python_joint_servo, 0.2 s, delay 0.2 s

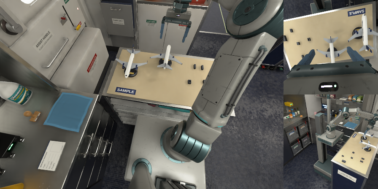R joints 17 35 44 77 -17 90 30, 561 103 285, -25 2 -97, 7 100 0, 110. Torso joints 578. Base. Camera -14 162 690, 45 9 -89, 19 -98 0
arm.servo_j([0.294, 0.613, 0.765, 1.340, -0.291, 1.573, 0.525])
arm.gripper.move(0.110)
torso.move(0.578)
base.move(0.000, 0.000, 0.000)

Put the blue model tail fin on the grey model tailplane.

finish()
